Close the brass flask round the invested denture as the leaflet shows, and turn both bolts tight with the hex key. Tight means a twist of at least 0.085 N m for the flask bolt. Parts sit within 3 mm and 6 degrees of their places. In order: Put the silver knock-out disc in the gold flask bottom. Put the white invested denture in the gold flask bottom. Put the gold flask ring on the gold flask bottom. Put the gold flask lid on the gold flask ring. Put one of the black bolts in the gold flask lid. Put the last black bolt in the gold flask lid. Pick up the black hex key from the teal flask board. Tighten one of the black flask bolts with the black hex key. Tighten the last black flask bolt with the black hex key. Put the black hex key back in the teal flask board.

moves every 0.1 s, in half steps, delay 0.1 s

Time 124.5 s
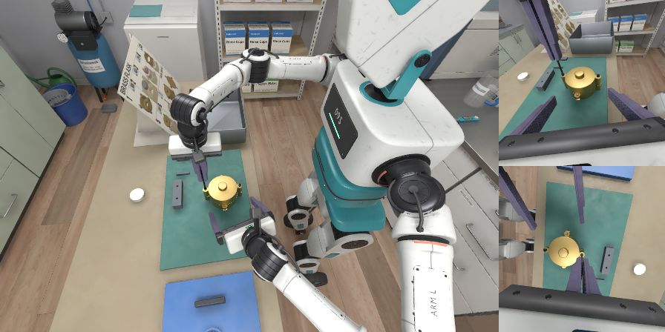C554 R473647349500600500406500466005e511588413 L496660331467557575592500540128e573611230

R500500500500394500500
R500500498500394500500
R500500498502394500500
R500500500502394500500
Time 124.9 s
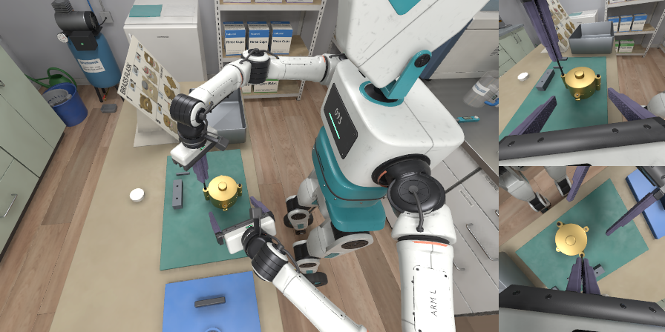C554 R473647349500600500460500408005e511589412 L496660331467557575592500540128e573611230

R500500500500396500500
R500500500500396500500
R500500500500394500500
R500500498500402500500
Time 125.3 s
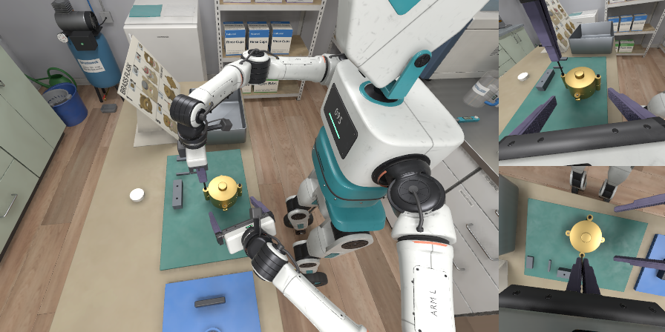C554 R473647349500600500539500408005e511589412 L496660331467557575592500540128e573611230

R500502498500440500500
R500506500500480500500
R500508500500496500500
R500506500
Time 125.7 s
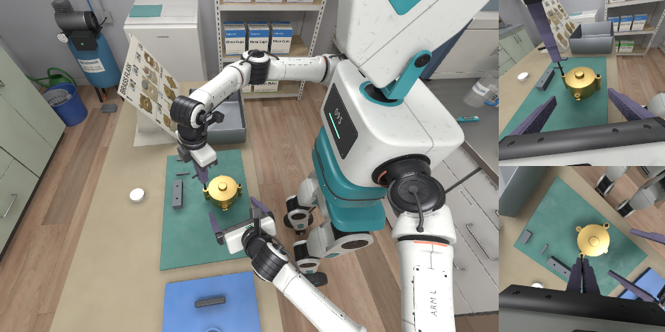C554 R473648348500600500563500422005e511589412 L496660331467557575592500540128e573611230

R500504500
hold
hold
R500500500500546500500
R500500500500590500500
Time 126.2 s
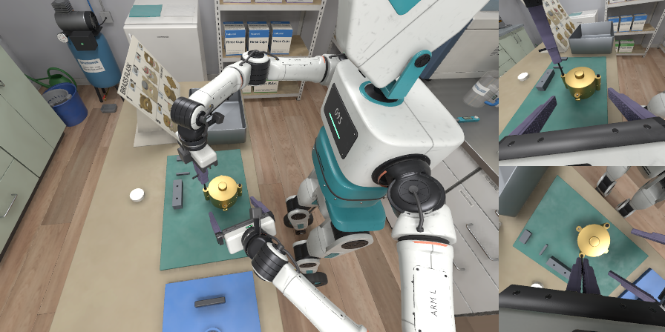C554 R473648348500600500559500419005e511589412 L496660331467557575592500540128e573611230

R500500500500604500500
R500500500500604500500
R500500500500604500500
R500500500498606500500
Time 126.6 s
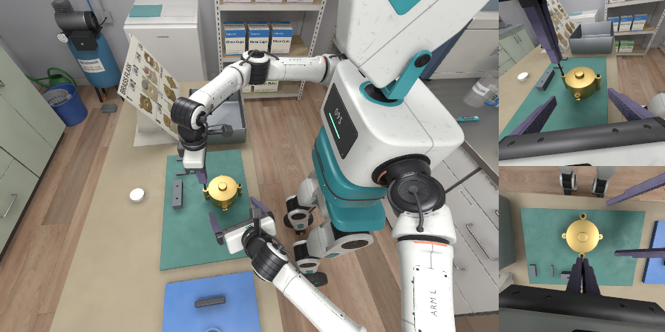C554 R473648349500600501483501401005e511589412 L496660331467557575592500540128e573611230

R500500500498606500500
R500500500498606500500
R500500500500606500500
R500500500500604500500
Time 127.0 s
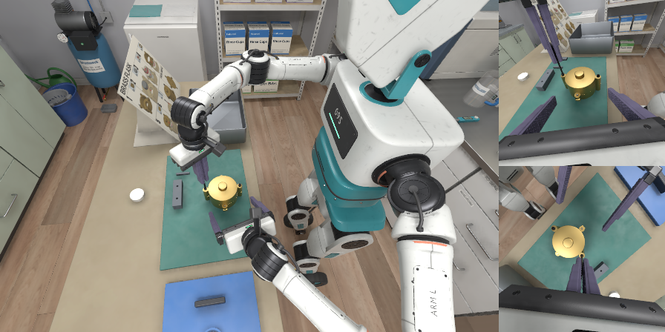C554 R473648349500600500417500445005e511589413 L496660331467557575592500540128e573611230

R500500500500604500500
R500500500498606500500
R500500500500606500500
R500500500500606500500
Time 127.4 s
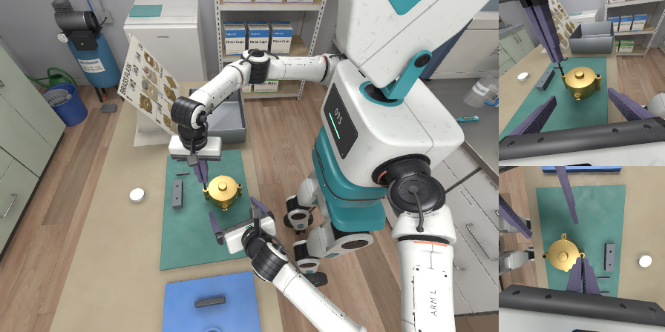C554 R473648349500600500403500523005e511589413 L496660331467557575592500540128e573611230

R500500498500606500500e500508502
R500500498500606500500
R500500498500606500500
R500500498500604502500
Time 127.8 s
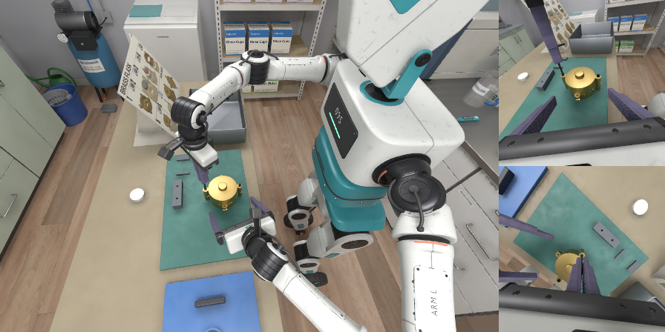C554 R473648349500600500459500591005e511589413 L496660331467557575592500540128e573611230

R500500500500604502500
R500500500498606500500
R500500500498606500500
R500500498500606500500
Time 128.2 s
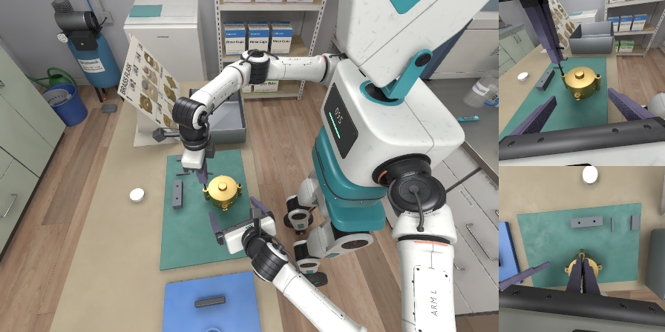C554 R473648349500600499529501596005e511589414 L496660331467557575592500540128e573611230

R500500498500606500500
R498500498500606500500
R498500500500606498500
R498500500500598500500
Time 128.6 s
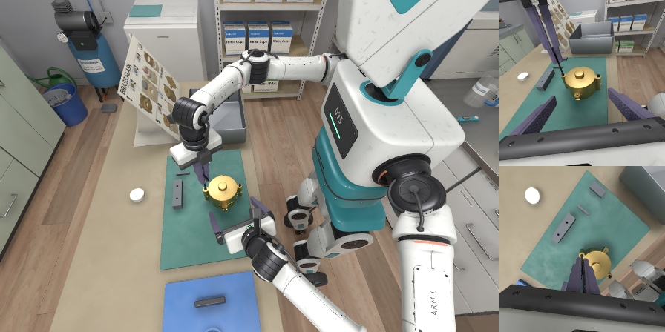C554 R473648348500600500589500545005e511589413 L496660331467557575592500540128e573611230

R500492500500560500500
R500486500500512500500
R500488500500458500500
R502498500500414500500
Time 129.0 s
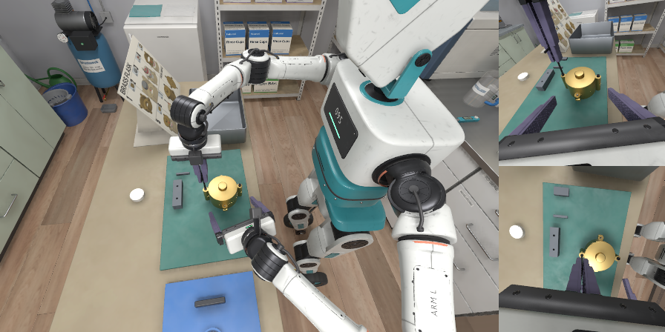C554 R473646348500600500599500516005e511588412 L496660331467557575592500540128e573611230

R502502500500398500500
R500502500500396500500
R500500500500396500500
R500500502500396500500
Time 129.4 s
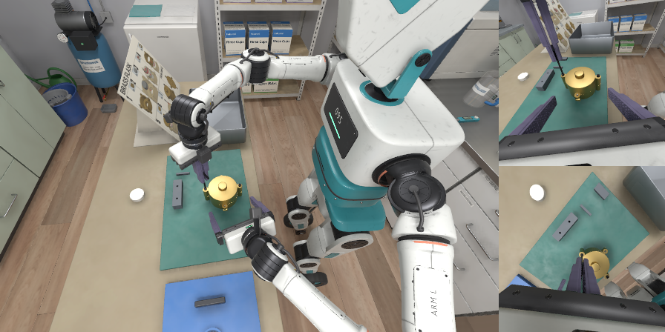C554 R473647348500600500559500581005e511588412 L496660331467557575592500540128e573611230

R500500502500394502500
R500500502500394500500
R500500500500394500500
R500500500500394500500
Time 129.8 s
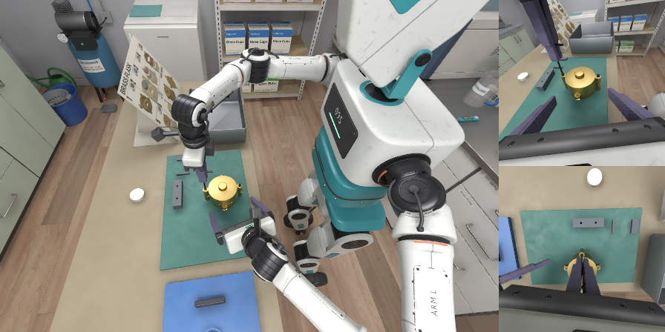C554 R473647349500600500482500598005e511588413 L496660331467557575592500540128e573611230

R500500500500396500500
R500500500500396500500
R500500500500394500500
R500500500500394500500
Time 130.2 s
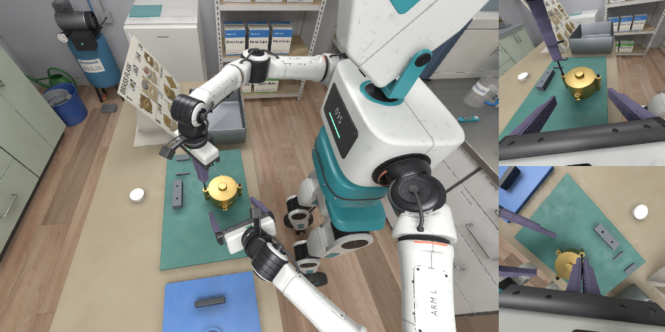C554 R473647349500600500416500554005e511588413 L496660331467557575592500540128e573611230

R498500500500394500500
R498500500500394500500
R500500500500394500500
R500500500500394500500
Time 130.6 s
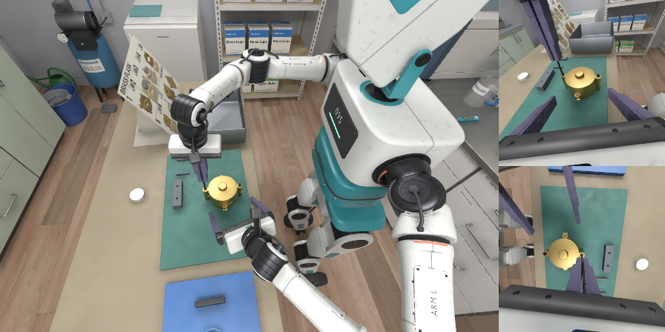C554 R473647349500600500403500476005e511588413 L496660331467557575592500540128e573611230

R500500500500396500500
R500500500500396500500
R500502500502394500500
R498502500502394500500
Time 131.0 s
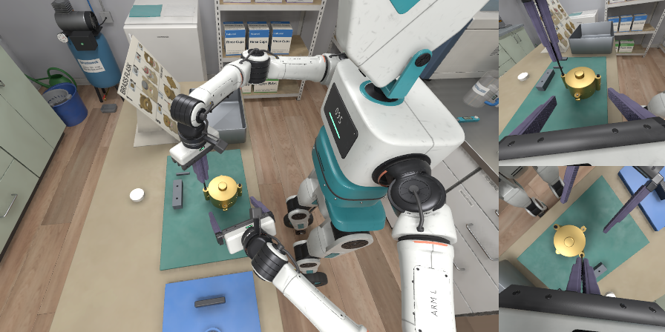C554 R473647349500600500451500413005e511589413 L496660331467557575592500540128e573611230

R500500498500394500500
R500500500500394500500
R500500500500394500500
R500500500500402500500
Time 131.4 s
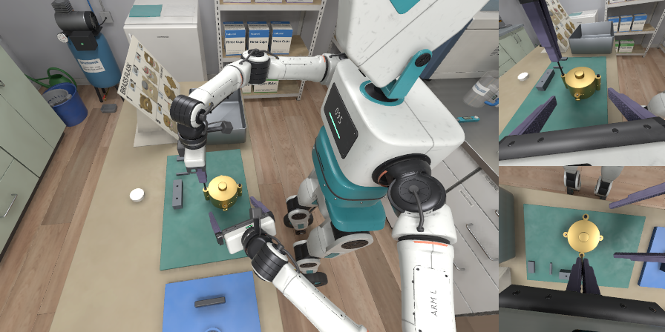C554 R473647349500600500530500405005e511589412 L496660331467557575592500540128e573611230

R500502498500440500500
R500504500
R500506500
R500508500500500500500
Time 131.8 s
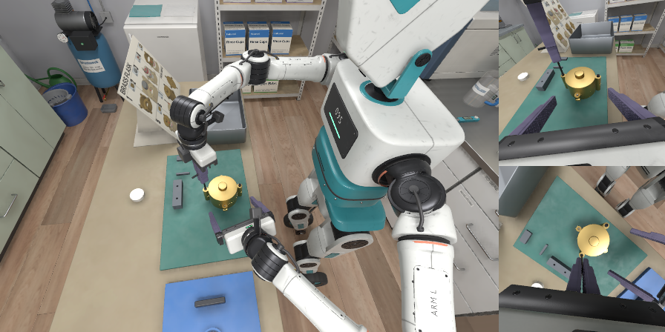C554 R473648348500600500562500422005e511589412 L496660331467557575592500540128e573611230

hold
hold
hold
R500500500500544500500
